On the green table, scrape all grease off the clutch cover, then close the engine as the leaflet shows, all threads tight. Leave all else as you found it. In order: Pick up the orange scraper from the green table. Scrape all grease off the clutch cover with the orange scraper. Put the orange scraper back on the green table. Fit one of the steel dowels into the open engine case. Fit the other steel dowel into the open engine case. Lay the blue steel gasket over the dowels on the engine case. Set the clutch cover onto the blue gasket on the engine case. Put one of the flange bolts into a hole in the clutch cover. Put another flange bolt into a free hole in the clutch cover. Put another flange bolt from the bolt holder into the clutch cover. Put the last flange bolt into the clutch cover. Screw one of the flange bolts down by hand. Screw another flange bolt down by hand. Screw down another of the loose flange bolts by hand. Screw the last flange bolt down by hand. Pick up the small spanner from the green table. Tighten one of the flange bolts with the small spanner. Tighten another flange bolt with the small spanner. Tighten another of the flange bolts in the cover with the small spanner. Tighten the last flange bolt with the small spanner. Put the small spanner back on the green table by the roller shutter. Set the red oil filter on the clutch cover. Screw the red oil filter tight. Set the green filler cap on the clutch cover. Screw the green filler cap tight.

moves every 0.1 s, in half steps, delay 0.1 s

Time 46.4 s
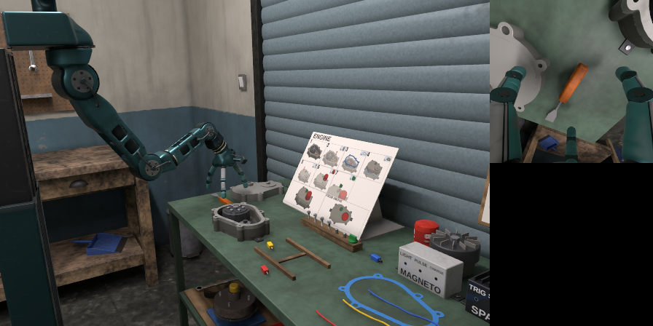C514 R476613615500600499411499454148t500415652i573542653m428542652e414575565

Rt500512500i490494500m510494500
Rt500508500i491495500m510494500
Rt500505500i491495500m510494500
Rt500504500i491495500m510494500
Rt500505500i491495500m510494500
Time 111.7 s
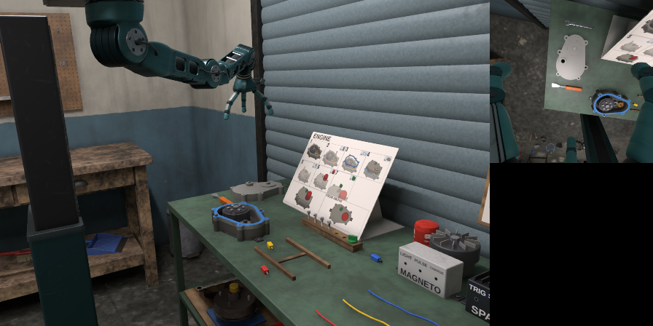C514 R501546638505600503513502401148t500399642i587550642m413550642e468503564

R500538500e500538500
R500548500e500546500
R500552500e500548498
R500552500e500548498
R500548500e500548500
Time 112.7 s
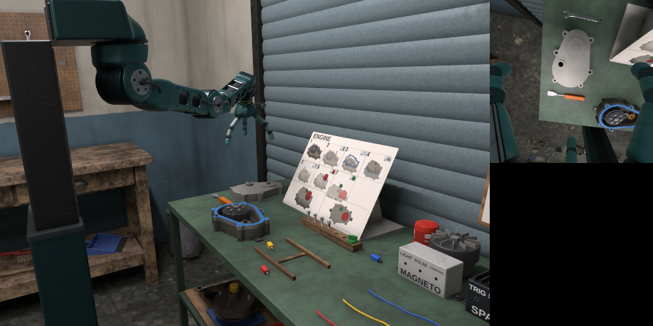C514 R501571639505600503513502401148t500399642i587550642m413550642e468526564

R500540500e500542500
R500544500e500544500
R500542500e500542500
R500538500e500540500
R500540500e500542500
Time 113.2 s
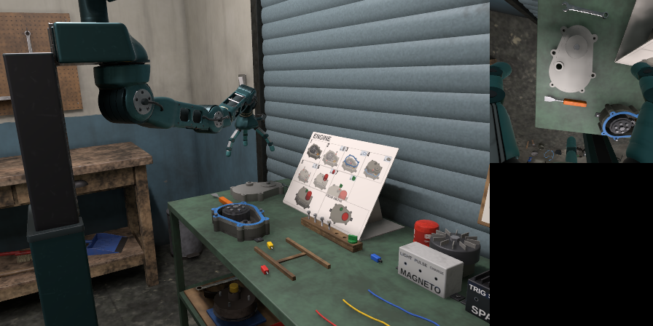C514 R501583639505600503513502401148t500399642i587550642m413550642e468538563

R500542500e500544500
R500546500e500546500
R500544500e500546500
R500546500e500546500
R500546500e500546500
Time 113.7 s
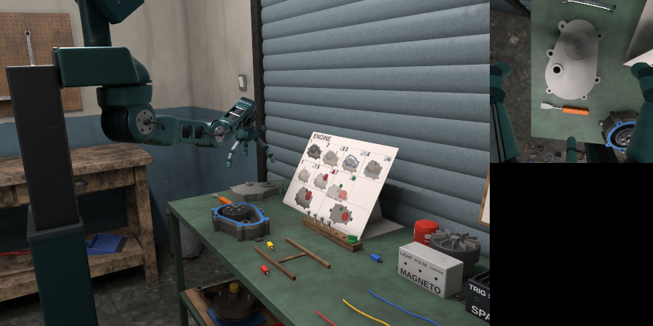C514 R500594639505600503513502401148t500399642i587550642m413550642e468550564

R500546500e500546500
R500546500e500546500
R500546500e500546500
R500542498e500544500
R500532498e500538500
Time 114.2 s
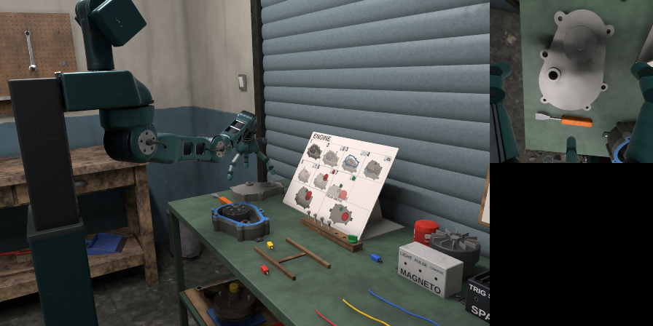C514 R500607639505600503513502401148t500399642i587550642m413550642e468563564

R500524500e500530502
R500516500e500520502
R500506500
hold
hold
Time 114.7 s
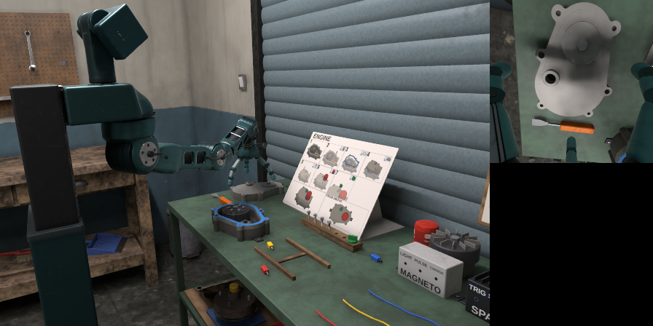C514 R501611639505600503513502401148t500399642i587550642m413550642e468569564

hold
hold
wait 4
R502512500
R504526500
R504538500500502500500
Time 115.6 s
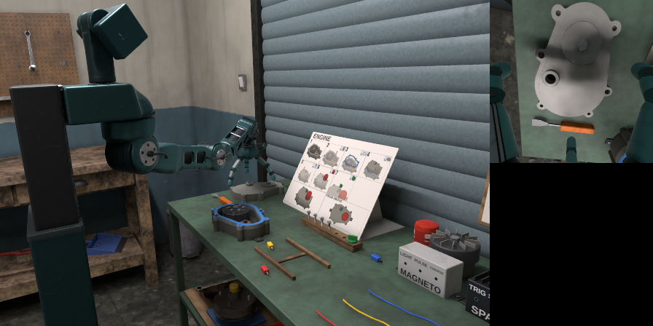C514 R501612639505600503513502401148t500399642i587550642m413550642e468569564

R504540500
R502538500
R500532500
R500528500
R500522500
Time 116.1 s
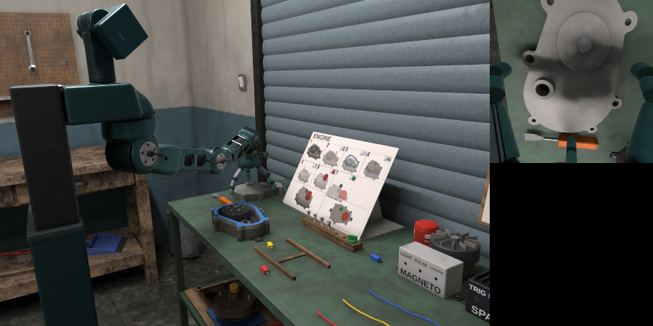C514 R501622638505600502512502401148t500399642i587550642m413550642e468573563

R500510500
hold
hold
R500500500t500506505i496498504m502499503
hold
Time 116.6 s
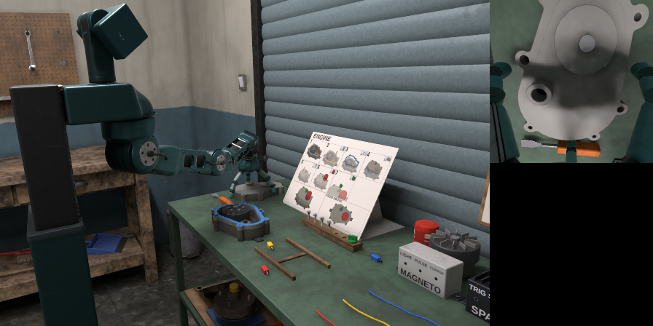C514 R501625639505600503512502401148t500399642i587550642m413550642e468574562

Rt500506504i495497504m503498503
Rt500506503i494497504m506497504
Ri494497504m506496504
Rt500503502
Rt500502501i496498503m504498503
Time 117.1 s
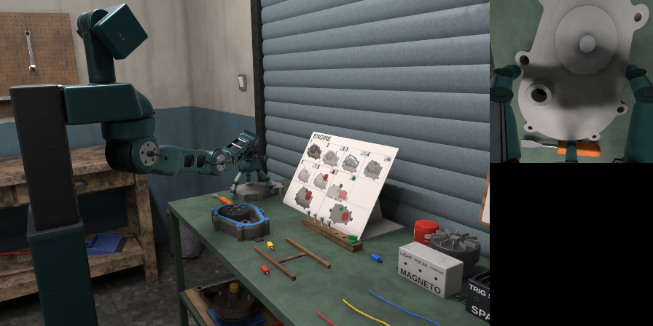C514 R501625639505600503512502401148t500409649i579546649m420546648e468573562

Rt500502501i499500500m503498502
Rt500503502m503498503
Rm504498503
Rt500503502m499500500
Rt500503502i501500500
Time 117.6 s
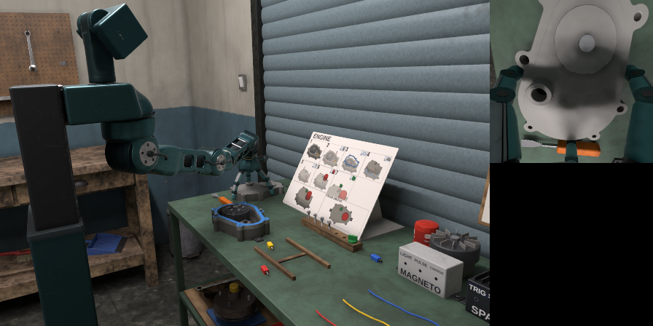C514 R501625638505600502512502401148t500412651i579545648m422545650e468573562

Rt500504502
Rt500503501
Rt500503500
Rt500501500i494497503m508495504
Rt500510503i482490507m520488508
Rt500520504i470483508m532482508
Rt500523504i468482507m533481507
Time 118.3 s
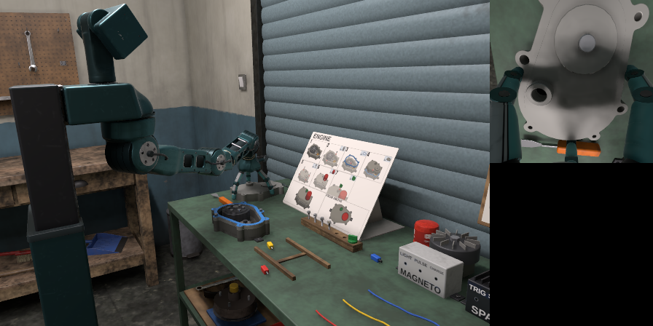C514 R501625638505600502512502401148t500417653i577545650m424544651e468573563

Rt500523504
Rt500523505i471483507m529483507
Ri472483507
Ri472483507
R500500502i472482507m528483506
R500492502i472482507m528482506e500492500
R500480502i473482507m528482506e500480500
R500466502i473482507m527482506e500470500
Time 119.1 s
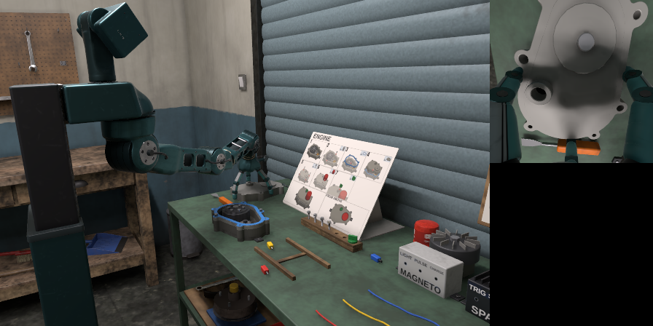C514 R501624638504600502512501401148t500417652i575543650m427542651e468573563

R500454500i473481507m527482506e500462500
R500440498i473481507m526482506e500456500
R500434498i474481507m526482506e500452500
R500438500t500524505i474481507m526482506e500452500
R500448500i474480507m526481506e500454500
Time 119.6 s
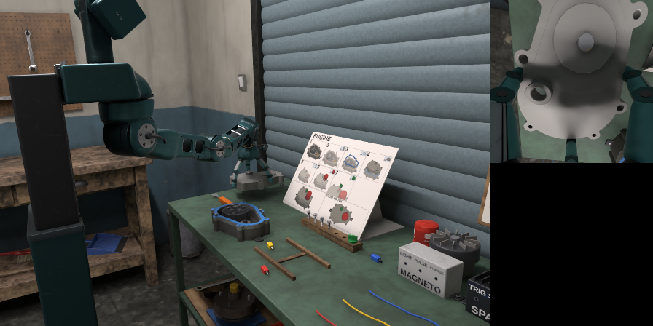C514 R501611639504600502512502401148t500417652i575543650m427542651e468562563

R500450500i474480507m525481506e500454500
R500450498i474480507m525481506e500456500
R500450500i475480507m525481506e500456500
R500452500i475479507m525481506e500458500
R500454500t500525505i475479507m524480506e500460500
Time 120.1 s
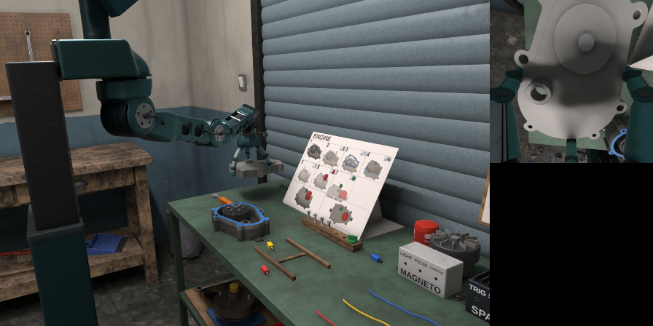C514 R501599639504600502512502401148t500417652i575543650m427542651e468549563

R500456498i475479507m524480506e500462500
R500454498i476479507m524480506e500460500
R500454498i476478507m524480506e500458500
R498450500i476478507m523480506e500456500
R498450500i476478507m523480506e500456500
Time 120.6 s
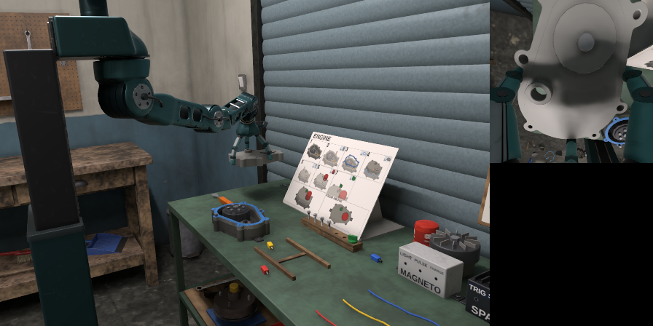C514 R501587639504600502512502401148t500417652i575543650m427542651e468538563

R500450500i476478507m523480506e500456500
R500452498i476478507m523480506e500458500
R500452498i477478507m522480506e500458500
R500450498i477478507m522480506e500456500
R500454500t500526505i477478507m522480506e500456500
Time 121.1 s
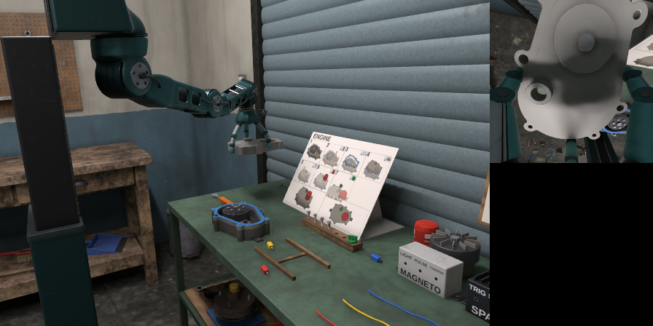C514 R501574639504600502512502401148t500417652i575543650m427542651e468523563

R500462500i477478507m522480506e500460500
R498474498i477478507m521480506e500472500
R498486498i478478507m521480506e502490500
Ri478478507m521480506
R500494500i478478507m520480506
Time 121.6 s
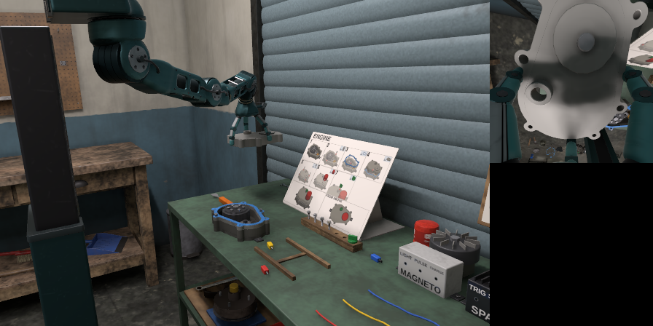C514 R501569639504600502512502401148t500418652i575543650m427542651e468517562

Ri478477507m520480506
Ri478477507m520480506
Ri478477507m520480506
R498492496500492498500i479477507m519480506
R498490492500480498500t500527505i479477507m519480506
R497494484498466496500i479477507m519480506
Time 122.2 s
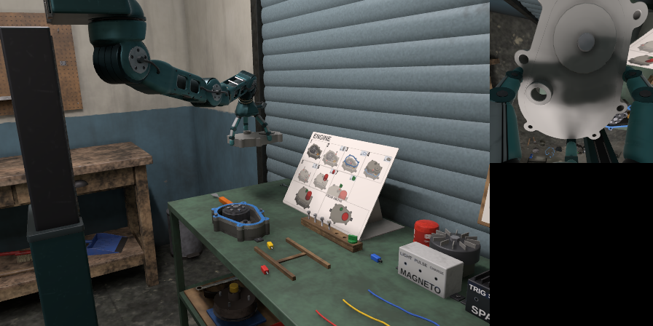C514 R501569638505600502514501401148t500418652i575543650m427542651e468517563

R497502474494454496500i479477507m519480506
R494510468494446498500i479477507m518480506
R494514466496444498500i479477507m518480506
R496520464496444498500i480477507m518480506
R496522462496444498500i480477506m518480505
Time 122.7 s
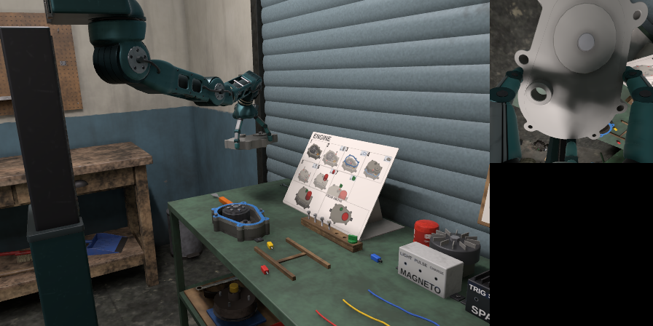C514 R500571632506600500554497416148t500418653i575543650m427542651e471517561

R498520464496444498500i480477506m517480505
R498524464498446498500i480477506m517480505
R498522466500446498500i480477506m517480506
R498526464500444496500i480477506m517480506
R503522470500444494500i481477506m517480506
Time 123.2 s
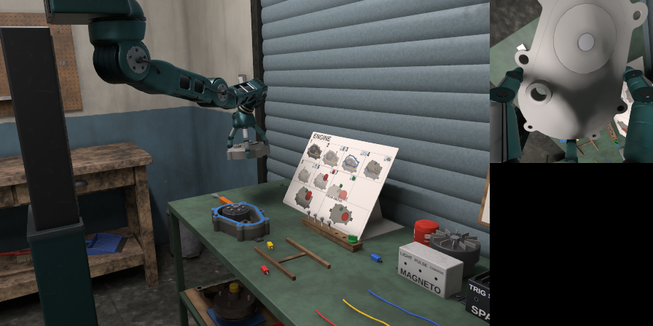C514 R499579622508600501589493455148t500418653i575543650m427542651e473517559

R503522472502444494500i481477507m516480506
R505520476502444494500t500527505i481477507m516480506
R507522478502446492500i481477507m516480506
R511516483504446490500i481476506m516480506
R511518485504446490500t500528505i481476506m515480506
